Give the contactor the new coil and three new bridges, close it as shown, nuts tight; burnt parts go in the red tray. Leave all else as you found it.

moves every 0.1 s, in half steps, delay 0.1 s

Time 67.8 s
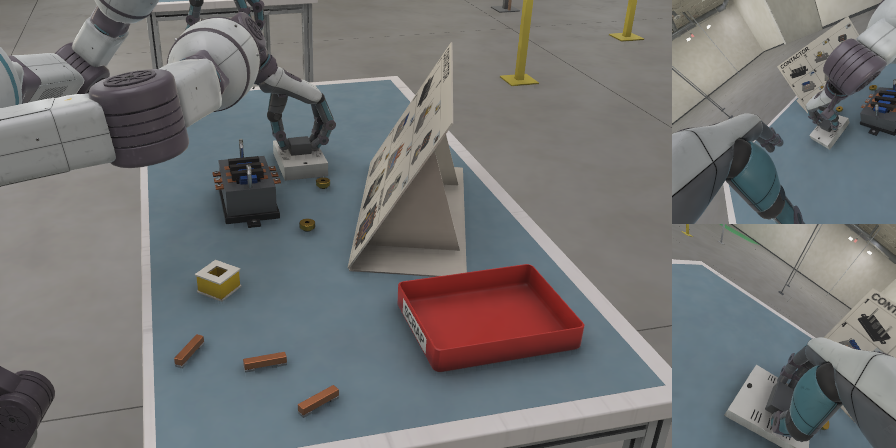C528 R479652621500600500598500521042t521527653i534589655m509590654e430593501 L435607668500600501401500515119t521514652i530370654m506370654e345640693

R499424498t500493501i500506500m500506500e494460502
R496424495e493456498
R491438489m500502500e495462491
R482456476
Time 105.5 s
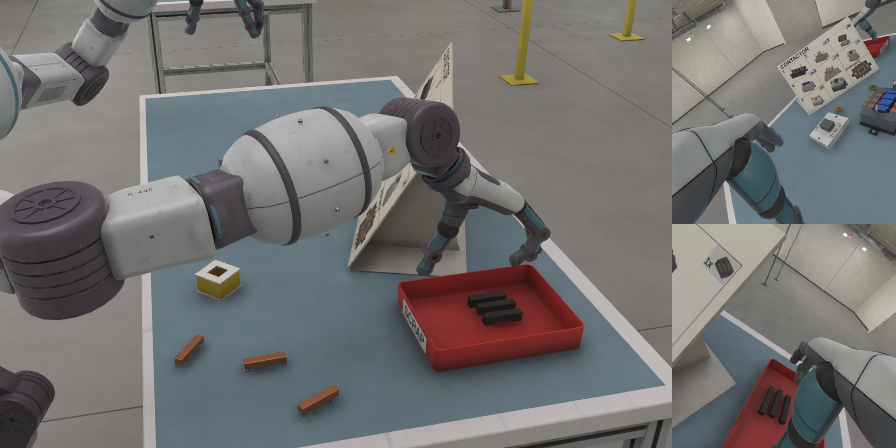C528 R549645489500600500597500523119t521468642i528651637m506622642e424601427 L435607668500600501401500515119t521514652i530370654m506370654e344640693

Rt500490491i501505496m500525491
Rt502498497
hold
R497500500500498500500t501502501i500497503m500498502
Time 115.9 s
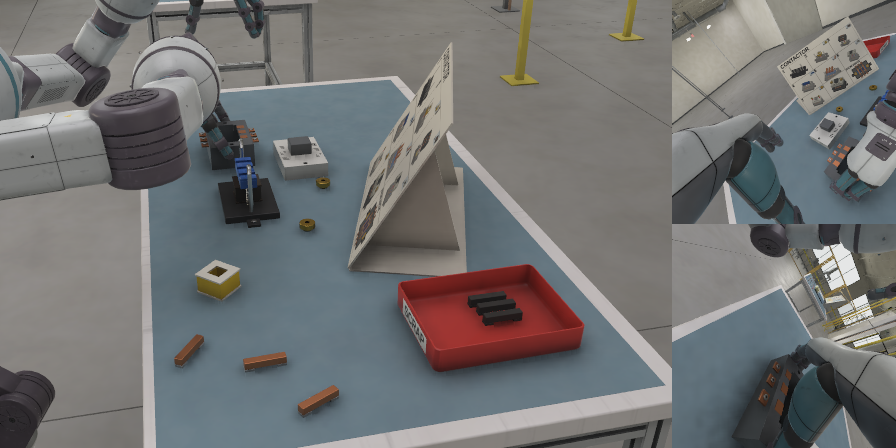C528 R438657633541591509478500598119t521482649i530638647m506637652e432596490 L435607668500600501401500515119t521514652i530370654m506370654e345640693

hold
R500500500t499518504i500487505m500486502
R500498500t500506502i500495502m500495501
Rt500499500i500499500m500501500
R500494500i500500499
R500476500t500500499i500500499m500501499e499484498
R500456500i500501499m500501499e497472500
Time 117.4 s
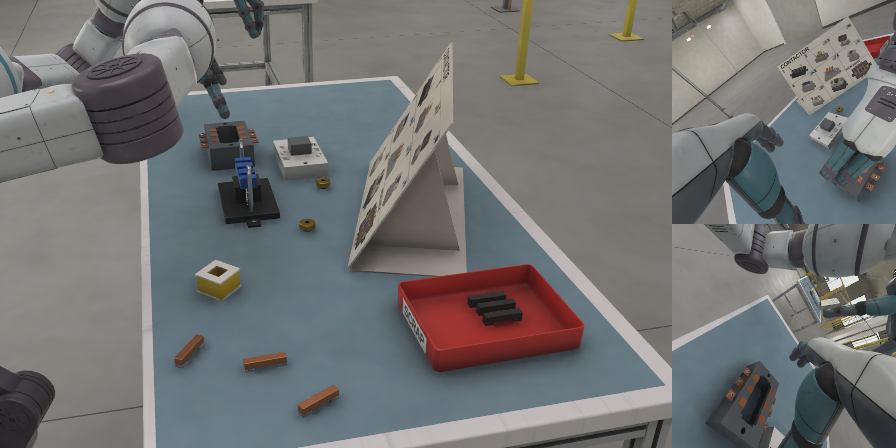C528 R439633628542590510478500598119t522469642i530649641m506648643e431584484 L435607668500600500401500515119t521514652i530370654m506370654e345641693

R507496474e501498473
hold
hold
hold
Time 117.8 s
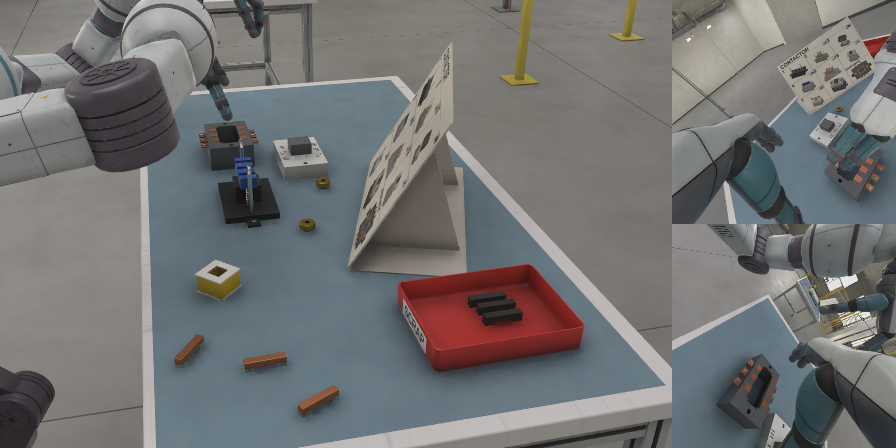C528 R441632622541590510478499598119t521468642i530647642m506647644e431583478 L435607667500600501401500515119t521514652i530370654m506370654e345641693

hold
R502496496501504502500t500503502i500497503m500496503
R504492492500510503500t500507504i500493505m500493505
R506492482502520506500t500510506i500490507m500490507
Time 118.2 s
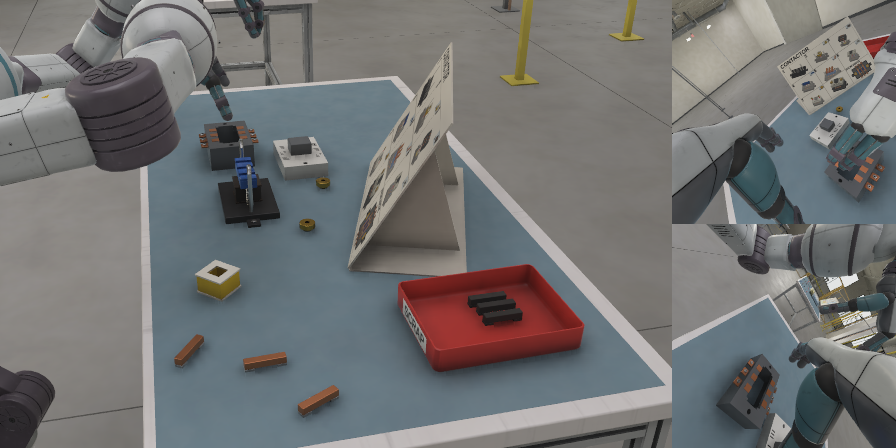C528 R441631622541591509479499598119t521469642i530646643m506647644e431583478 L435607668500600501401500515119t521514652i530370654m506370654e345640693

R509496474504528507500t500510506i500489507m500489507
R511498467508534509500i500489506m500489506
R512498464508536509500i500489505m500489504e497486474
R513500463506538510500t500505502i500489503m500489501e495482473
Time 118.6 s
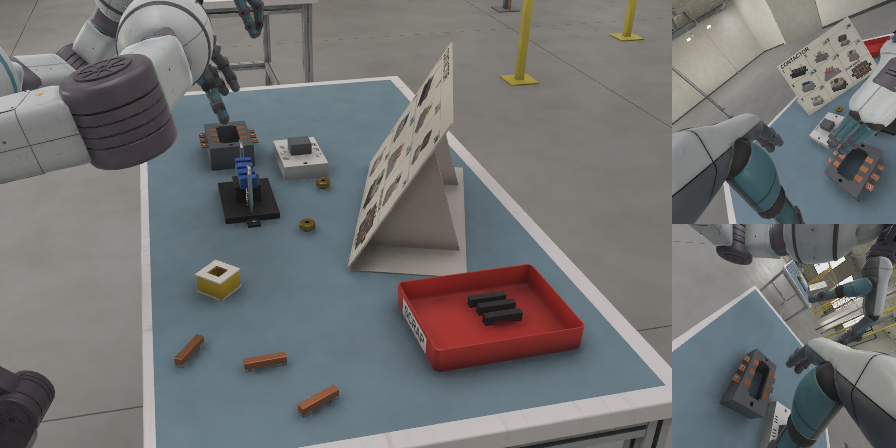C528 R443630617538592505497496600119t521480649i530634651m506634653e431581474 L435607668500600500401500515119t521514652i530370654m506370654e345641693

R512500464506538510500t500507503i500490501m500489500
R513500466506538510500t500509503i500491500m500489500
R515500464505538509500t500510503i500492500m500489501
R515500464505538509500t500510501i500491500m500489500
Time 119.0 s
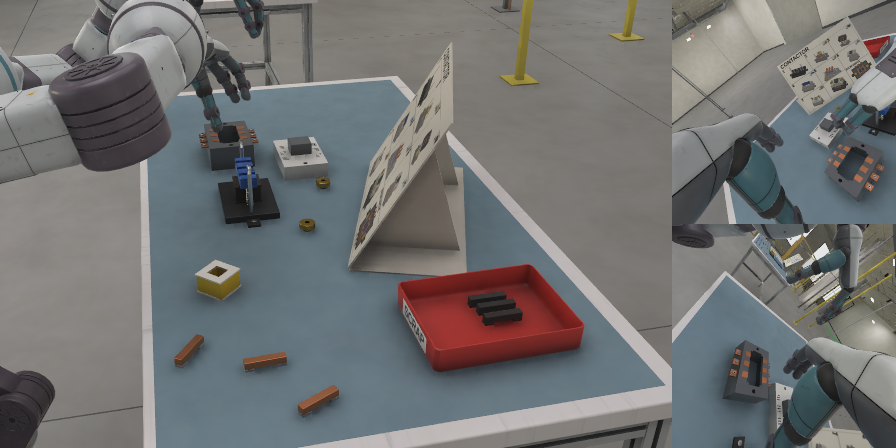C528 R445630609532595500524492597113t521487652i530620654m506620654e430579469 L435607668500600500401500515119t521514652i530370654m506370654e345641693

R512500464506538510500t500508500i500490500m500489500
R512498464506538510500t500508500i500489500m500489500e496488483
R513500463505538509500t500508500i500489500m500489500
R513500463505536509500t500510500i500489500m500489500
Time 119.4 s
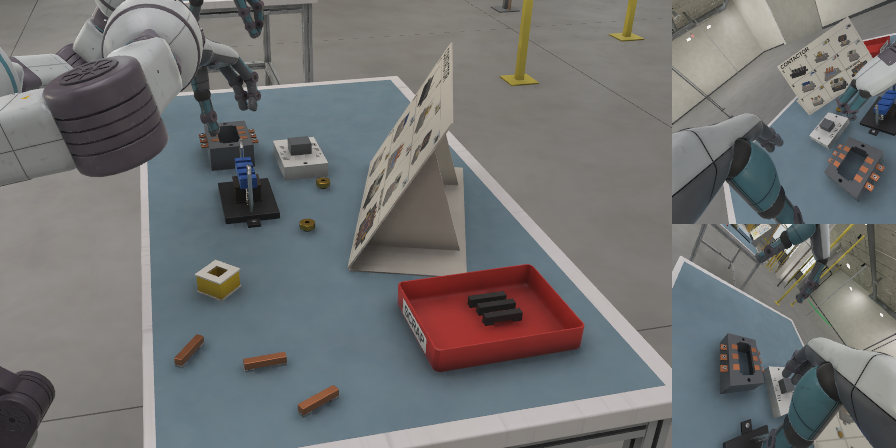C528 R448630602524597497550491586088t521498653i530608654m506606654e430578465 L435607668500600500401500515119t521514652i530370654m506370654e345641693

R513502463506536510500t500511500i500489500m500489500
R516498463506538510500t500512500i500489500m500495500
R515500464505538509500t500512500i500495500m500495500e497492490
R512500464505538509500t500512500i500496500m500496500e495486491
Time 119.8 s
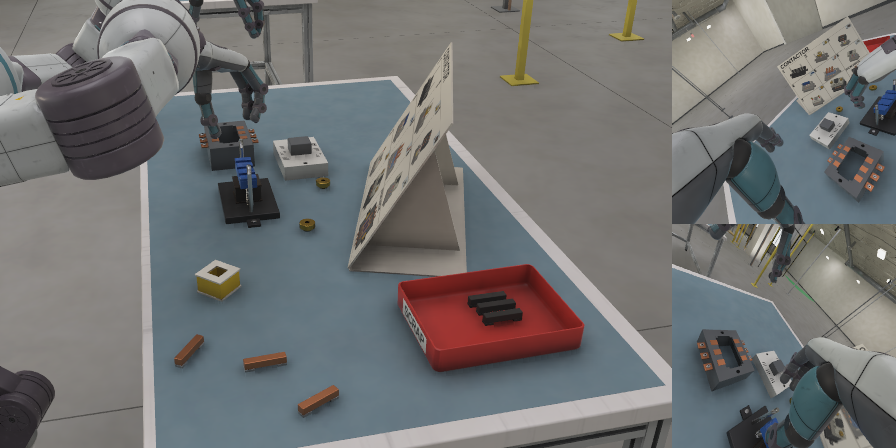C528 R450630594516599496571491570062t521511653i530594654m506593654e429578461 L435607668500600500401500515119t521514652i530370654m506370654e345641693

R513500463503538510500t500511500i500498500
R515498462505538512500t500502500i500497500
R515500462506538510500t501511499i500490499m500495499
R513500463505536509500t500501500i500499500m501500500
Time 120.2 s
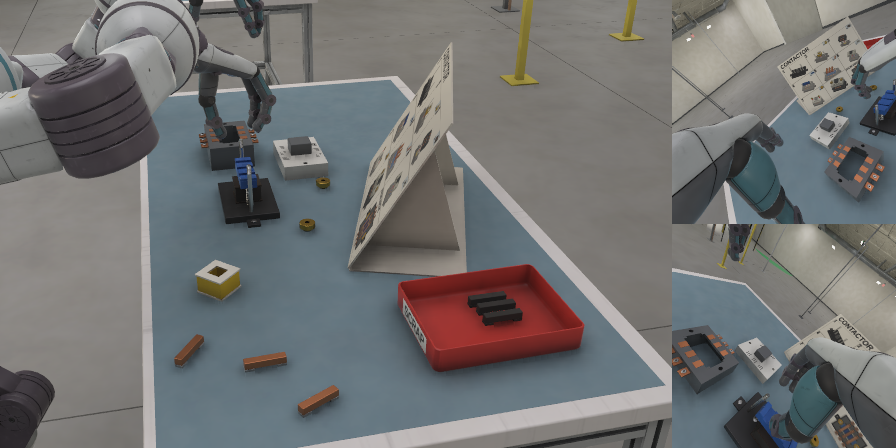C528 R453630586508600497588495548046t521523653i530590654m506589654e429576459 L435607668500600500401500515119t521514652i530370654m506370654e345640693

R511504467505534509500t500502500i500501500m500501500
R509512474504528507500t500499501i500505501e499500496
R507524481501520504500e500504494
R504532489500510503500t500501500e503512500
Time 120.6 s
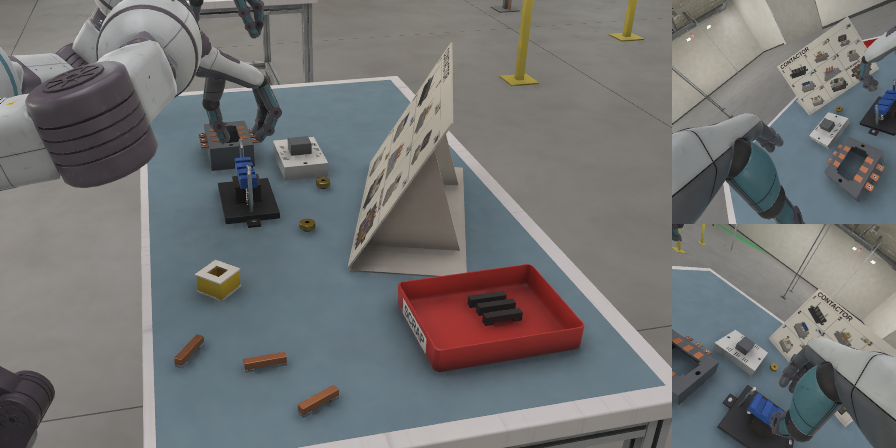C528 R455631580501600500597499526042t521526653i530588654m506589654e428577456 L435607668500600501401500515119t521514652i530370654m506370654e345640693

R502536496e504516502
R500524500
hold
hold
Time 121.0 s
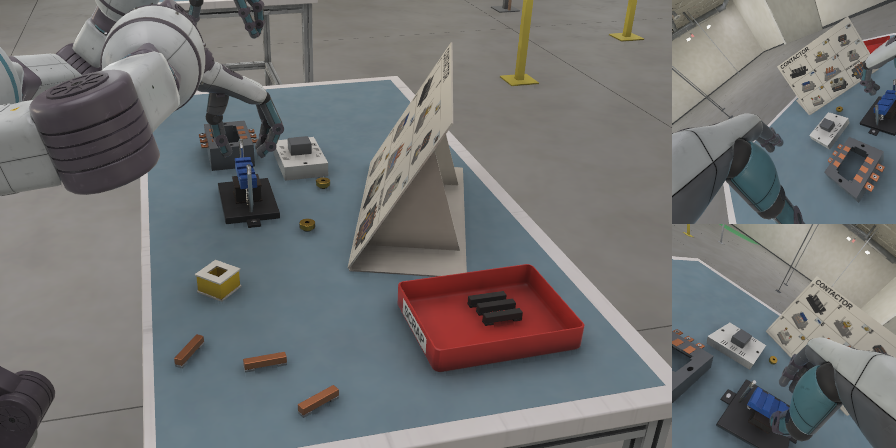C528 R455638578500600500598500522042t521527653i530590655m506589654e429580456 L435607668500600501401500515119t521514652i530370654m506370654e345640693

R500500500
hold
hold
R500512500
R498524501
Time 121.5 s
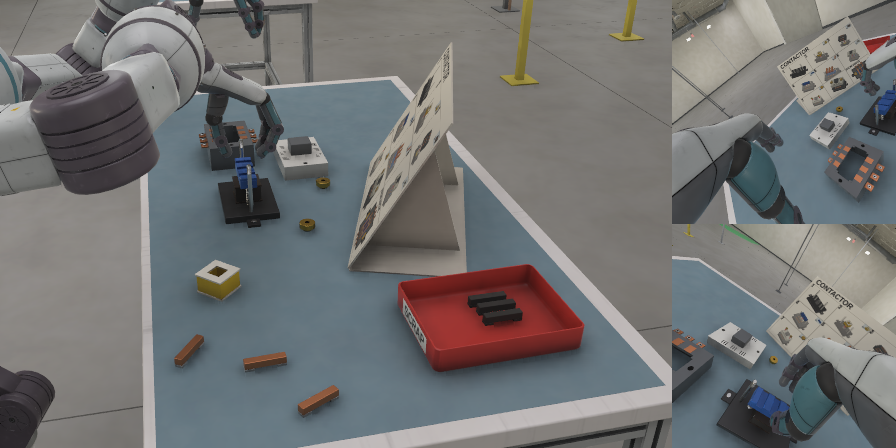C528 R455638578500600500598500522042t521527653i530590655m506589654e429580456 L435607668500600501401500515119t521514652i530370654m506370654e345640693

R497536500
R500538500
R500534500
R500526500
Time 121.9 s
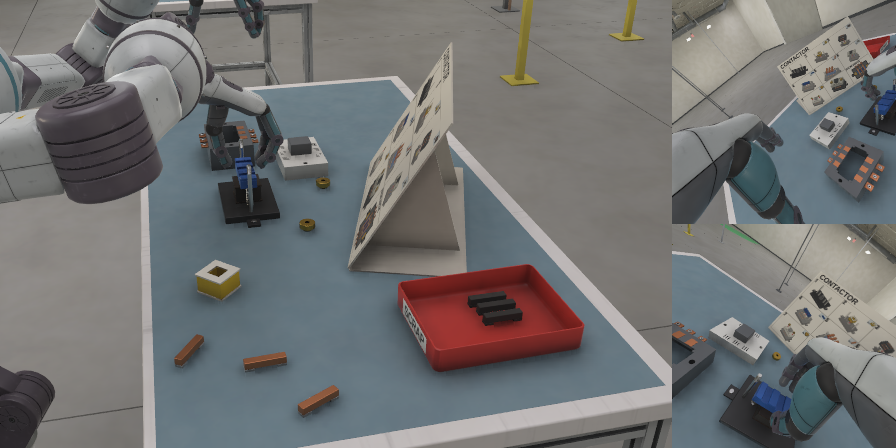C528 R455644578500600500598500522042t521527653i530590655m506589654e430584456 L435607668500600501401500515119t521514652i530370654m506370654e345640693

R500514500
R500506500
hold
hold
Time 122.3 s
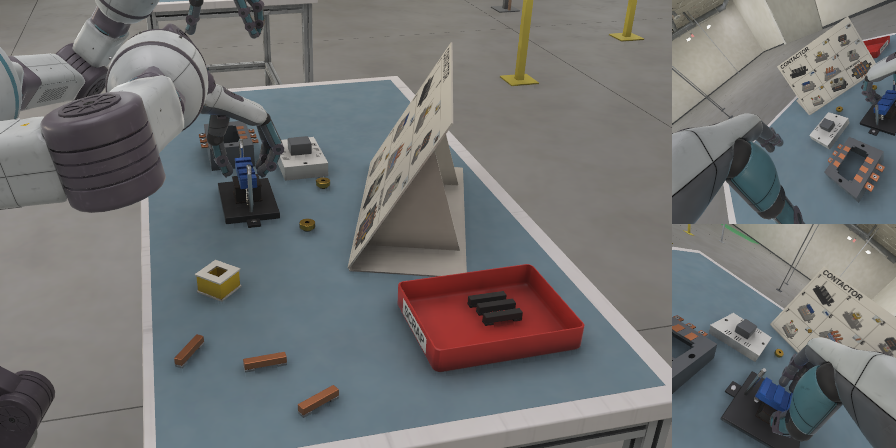C528 R455647578500600500598500522042t521527653i530590655m506589654e430586456 L435607668500600501401500515119t521514652i530370654m506370654e345640693

Rt500504500i500495500m500497500
Rt500505500i500494500m500495500
Rt500505500i500494500
Rt500504500i500494500m500495500
Rt500504500i500494500m500495500
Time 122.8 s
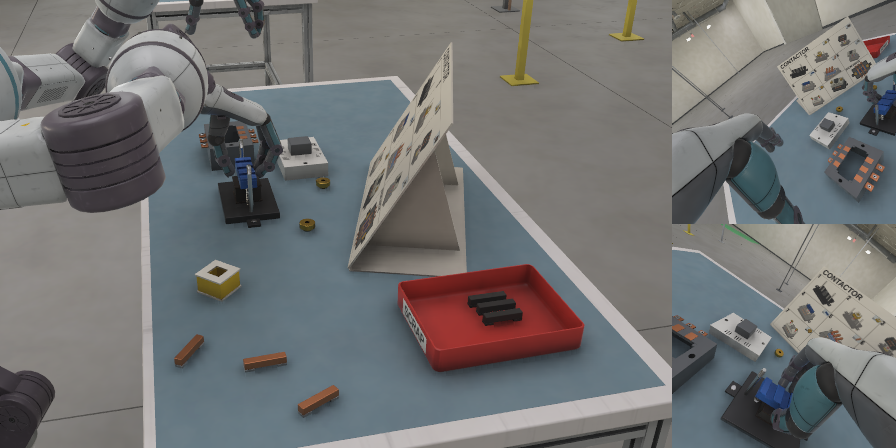C528 R455647578500600500598500522033t522531653i530584655m506585654e430586456 L435607668500600501401500515119t521514652i530370654m506370654e345640693

Rt500504500i500499499m500495500
Rt500499500m500495500
Rt500503499i500495499m500500499
Rt500509498i500491499m500499499
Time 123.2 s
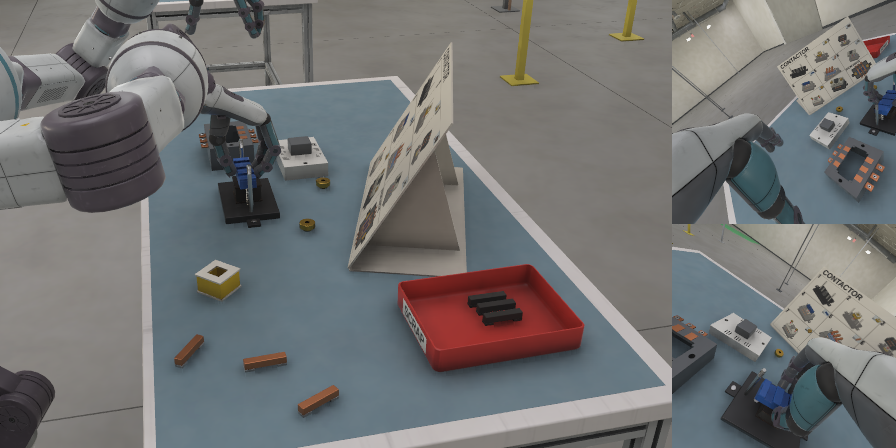C528 R455647578500600500598500522028t522533654i530582654m506581655e430586456 L435607668500600501401500515119t521514652i530370654m506370654e345640693

Rt501515496i500489498m500498498
R500494500m500496499e498488501
R500486500t501515496i499490497
R500468500
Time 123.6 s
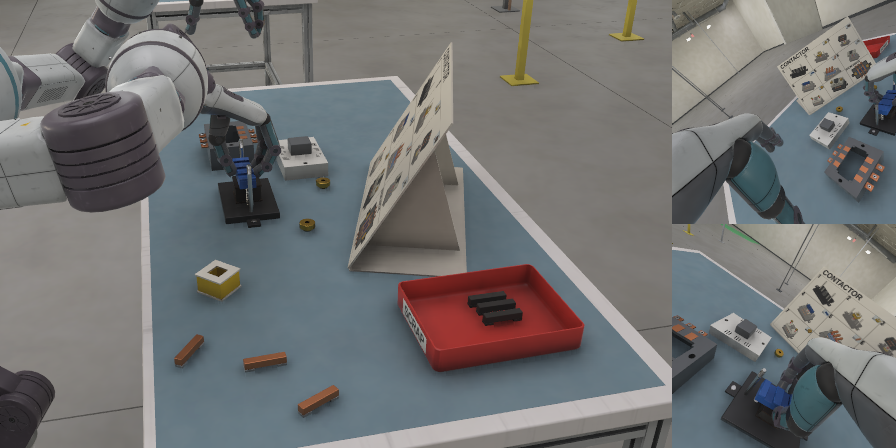C528 R455647578500600500598500522025t521534653i530579655m506581654e430585456 L435607668500600501401500515119t521514652i530370654m506370654e345640693

R499448498t502514497
R500432494
R503432485e488462486
R508446470
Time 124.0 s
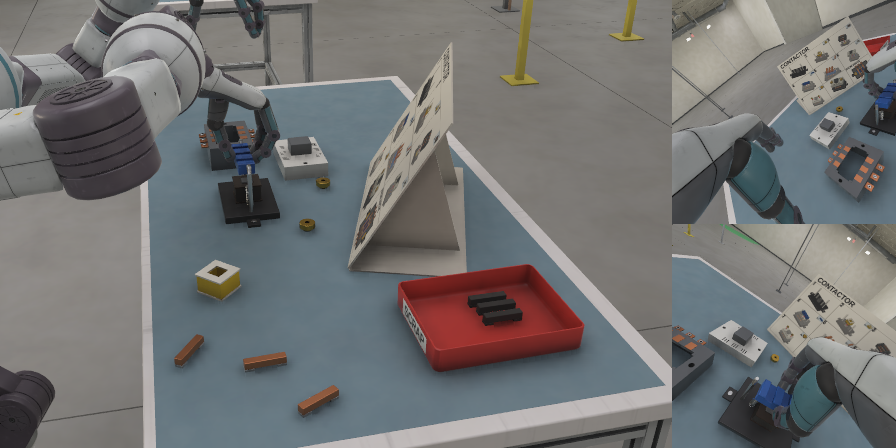C528 R455638578500600500598500522025t521534653i529579655m506581654e429581456 L435607668500600500401500515119t521514652i530370654m506370654e345640693

R511466451
R516486429
R522496411e479504416
R524500401e473506405
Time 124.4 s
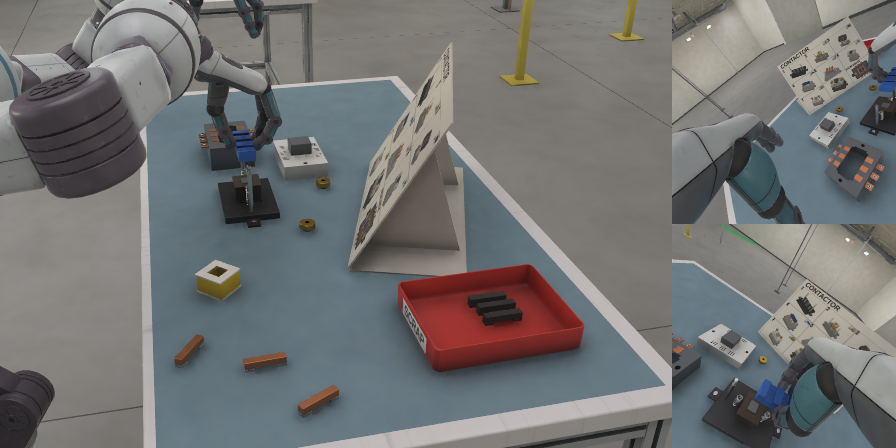C528 R457630569500600500598500522025t521534653i529579655m506581654e427577446 L435607668500600500401500515119t521514652i530370654m506370654e345640693

R523502400e470512405
R521516407e472524414
R520532418e474526425
R516558432e480538439
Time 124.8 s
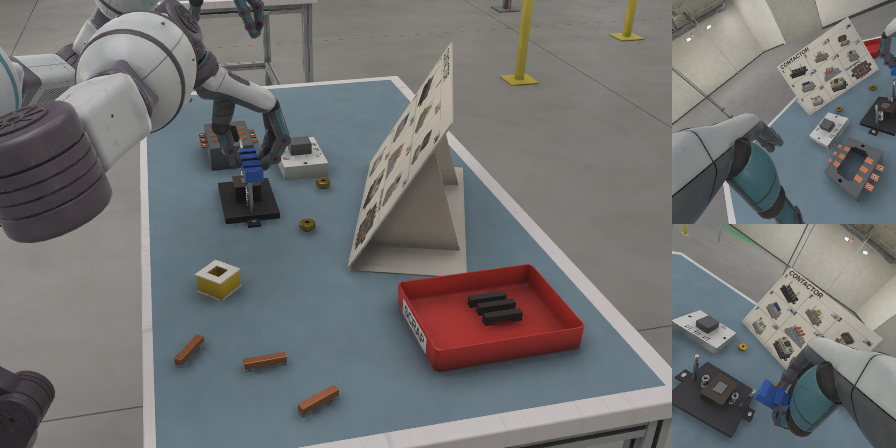C528 R462631549500600501598500522025t521534653i529579655m506581654e421580427 L435606668500600500401500515119t521514652i530370654m506370654e345641693

R513576444e483544449
R511586457
R509584467
R503578479
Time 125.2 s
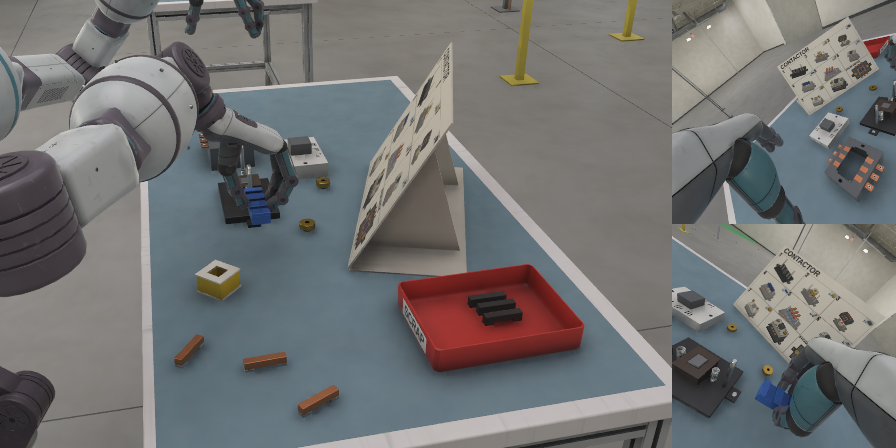C528 R465645537500600500598500522025t521534653i529579655m506581654e417589416 L435606668500600500401500515119t521514652i530370654m506370654e345640693

R502564490e499534490
R500546497e502520499
R500530500e503516503
R498518501e503512503
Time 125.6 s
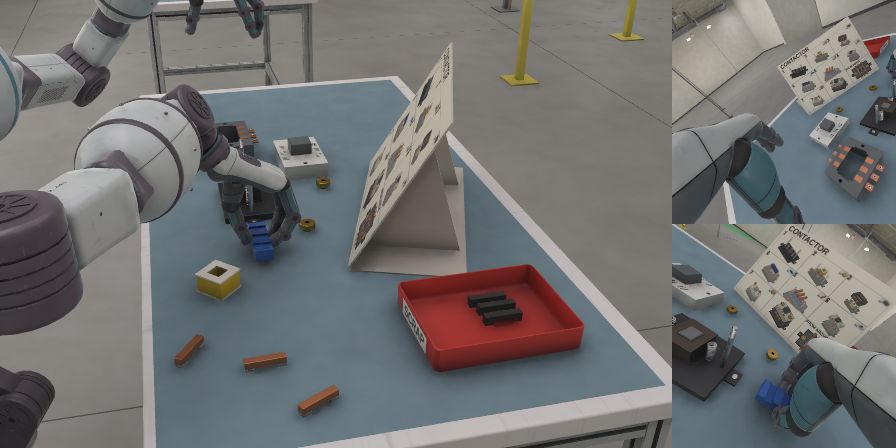C528 R465659534500600500598500522025t521534653i529579655m506581654e417597414 L435607668500600501401500515119t521514652i530370654m506370654e345640693

Re501506502
hold
hold
hold
R500504500500500500500t501507499i500495499m500498500
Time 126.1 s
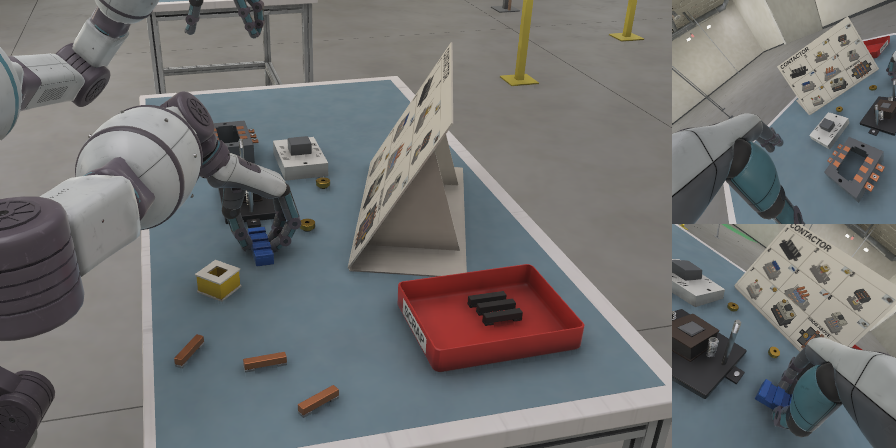C528 R465661534500600500598500522026t521534653i529579655m506580654e417598414 L435607668500600501401500515119t521514652i530370654m506370654e345640693

R500502500t500501500i500499500m500499500
R500500500t500499500i500501500m500501500
R500498500
R500482500t500499500i500501500m500502500
R500460500i500501500e497474500
R500434500t500495500i500505500m500505500e494456500
R500418500t500492500i500510500m500508500e493450501
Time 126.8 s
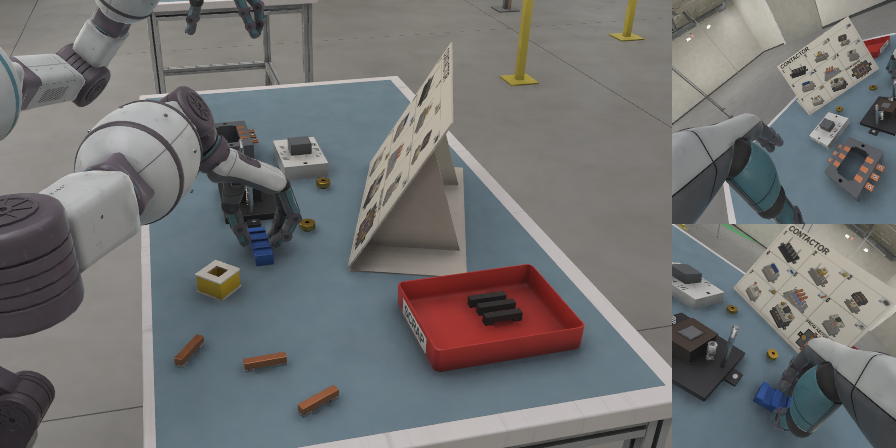C528 R465657534500600500598500522029t521532653i529581655m506582654e417596414 L435607668500600501401500515119t521514652i530370654m506370654e345641693

R500410500t500490500i500512500m500511500e492450499
R498414501t501490500i500512500m500511500e495454504
R498424510t501490500i500511500m500511500e499458511 Le498500501
R495436522e505464525
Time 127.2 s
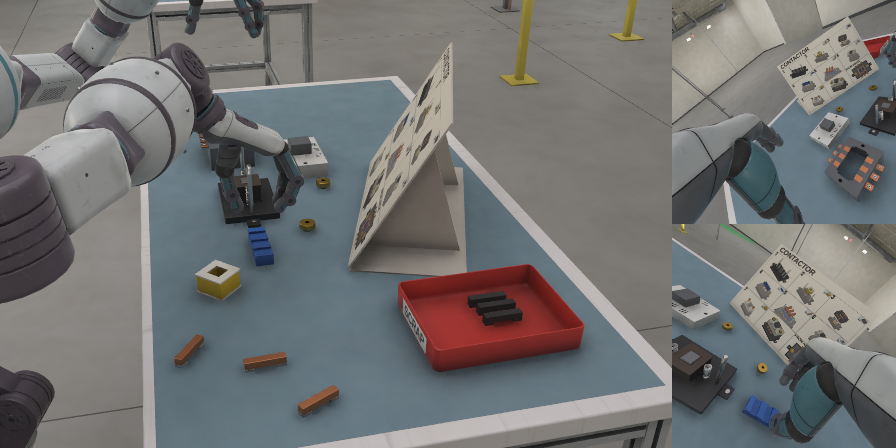C528 R465640534500600500598500522051t521522653i529594655m505594654e416586414 L435607668500600501401500515119t521514652i530370654m506370654e345640693

R491458542e514470538
R488476560t500499500
R483492579
R479498596e535484588
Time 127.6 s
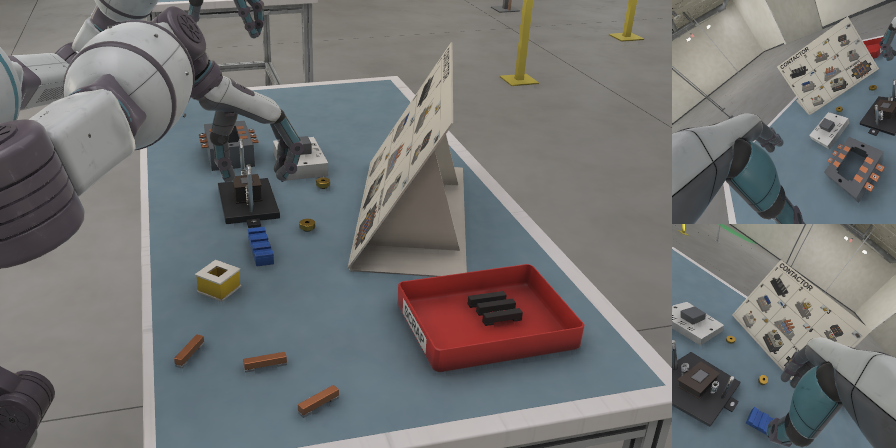C528 R464631542500600500598500522065t522515653i529601655m505601654e418580421 L435606668500600501401500515119t521514652i530370654m506370654e345640693

R476500606e534482597
R475500607e531484602
R477500597e526490596
R480504585e520494583
